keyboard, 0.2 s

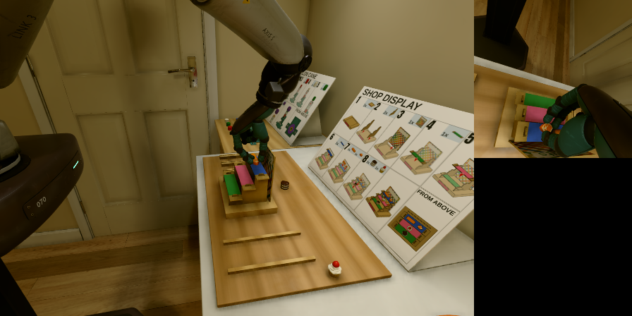R 42 253 512, 24 97 2, -94 22 26, 9, tips 15 34 124, 24 58 125, 6 58 125, -10 41 64, -22 39 58. Base. Camera 392, 0 45 90, 100 0 0

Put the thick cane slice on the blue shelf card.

> d3 f9 w1 q1 x2
